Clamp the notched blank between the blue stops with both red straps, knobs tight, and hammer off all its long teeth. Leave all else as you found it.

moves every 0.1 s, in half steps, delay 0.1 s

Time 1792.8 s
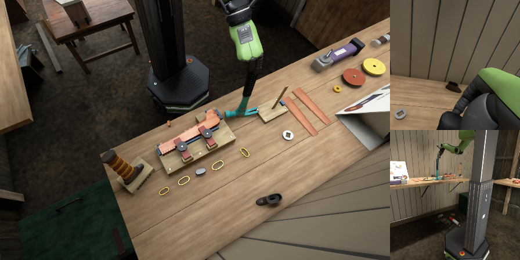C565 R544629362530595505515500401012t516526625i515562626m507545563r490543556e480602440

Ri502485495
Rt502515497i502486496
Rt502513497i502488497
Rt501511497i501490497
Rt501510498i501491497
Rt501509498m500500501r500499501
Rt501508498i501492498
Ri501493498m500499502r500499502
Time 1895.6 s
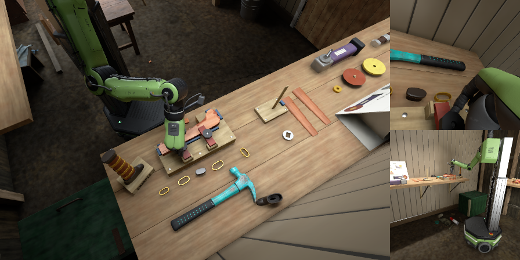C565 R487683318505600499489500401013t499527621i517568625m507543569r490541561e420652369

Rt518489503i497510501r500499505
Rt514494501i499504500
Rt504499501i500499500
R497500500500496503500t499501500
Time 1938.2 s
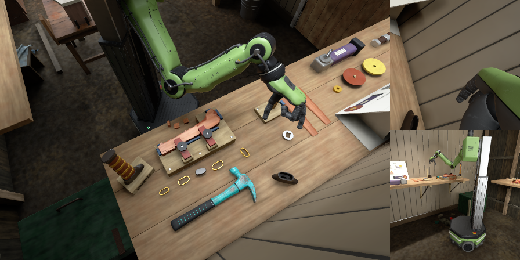C565 R563645331499589455587479456058t515497624i515597626m506544574r490540566e482651365

R443508595517508485500
R446506583515506487500
R454504566512506490500
R467502543511504494500
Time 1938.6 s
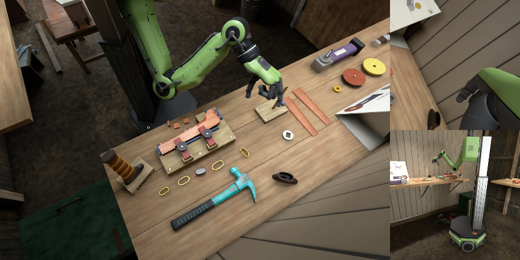C565 R553647348506593464583475450058t515497624i515597626m506544574r490540566e476656368

R485502522
hold
hold
R500498500500500500500
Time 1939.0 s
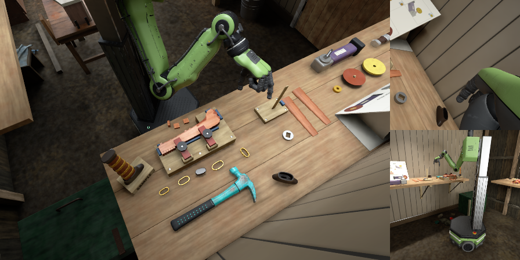C565 R549647354508594468582475448058t515497624i515597626m506544574r490540566e474658369

hold
hold
hold
hold
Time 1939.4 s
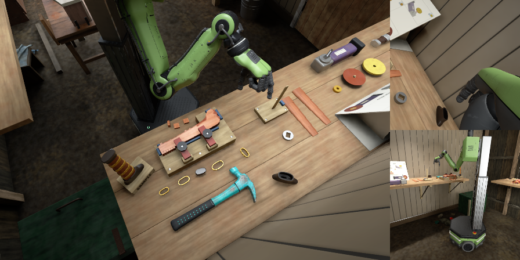C565 R548647354508594468582475448058t515497624i515597626m506544574r490540566e473658369

hold
hold
hold
hold
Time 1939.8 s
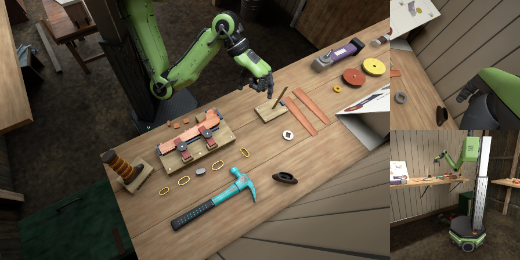C565 R548647354508594468582475448058t515497624i515597626m506544574r490540566e474658369

done
